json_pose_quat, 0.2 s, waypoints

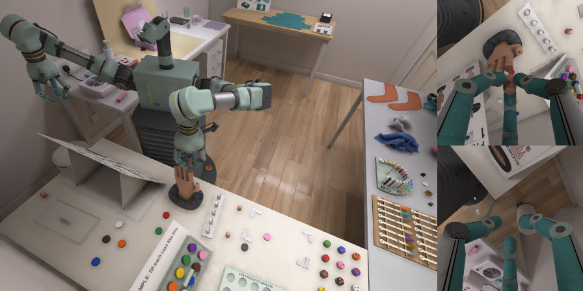R 324 -339 321, -1 0 -100, 15 -99 0, 27, tips 0 -22 147, 19 10 146, -19 11 146. L 491 233 267, 0 0 -100, 31 95 0, 13, tips 0 14 146, 13 -7 146, -13 -8 146. Base. Camera 932 369 844, -68 -7 -73, -16 98 6
{"right": {"position": [0.324, -0.339, 0.321], "rotation": [0.001, -0.997, -0.078, 0.004], "gripper": 0.027, "thumb": [0.000, -0.022, 0.147], "index": [0.019, 0.010, 0.146], "middle": [-0.019, 0.011, 0.146]}, "left": {"position": [0.491, 0.233, 0.267], "rotation": [0.000, -0.155, -0.988, 0.000], "gripper": 0.013, "thumb": [0.000, 0.014, 0.146], "index": [0.013, -0.007, 0.146], "middle": [-0.013, -0.008, 0.146]}, "base": [0.000, 0.000, 0.000]}

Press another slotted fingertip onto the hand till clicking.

{"right": {"position": [0.324, -0.339, 0.322], "gripper": 0.028, "index": [0.019, 0.011, 0.146]}, "left": {"position": [0.491, 0.232, 0.265], "rotation": [-0.001, -0.155, -0.988, -0.001], "gripper": 0.001, "thumb": [0.000, 0.006, 0.142], "index": [0.003, -0.001, 0.141], "middle": [-0.003, -0.002, 0.141]}}
